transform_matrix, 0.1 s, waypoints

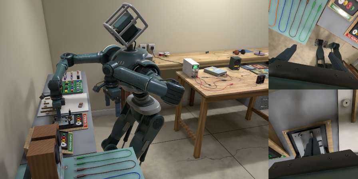R 487 -87 50, 1 0 -100, -25 -97 0, 3. L 284 289 232, 0 0 -100, 0 -100 0, 110. Base. Camera 647 1144 755, -45 -79 -41, -87 49 0
right matrix: 0.967 -0.253 0.013 0.487 -0.253 -0.967 -0.003 -0.087 0.013 0.000 -1.000 0.050; gripper: 0.003
left matrix: 1.000 0.001 -0.005 0.284 0.001 -1.000 -0.002 0.289 -0.005 0.002 -1.000 0.232; gripper: 0.110
base: 0.000 0.000 0.000

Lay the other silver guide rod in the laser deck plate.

right matrix: 0.964 -0.262 0.055 0.487 -0.261 -0.965 -0.017 -0.087 0.058 0.002 -0.998 0.048; gripper: 0.000
left matrix: 1.000 0.001 0.001 0.284 0.001 -1.000 0.000 0.289 0.001 0.000 -1.000 0.233
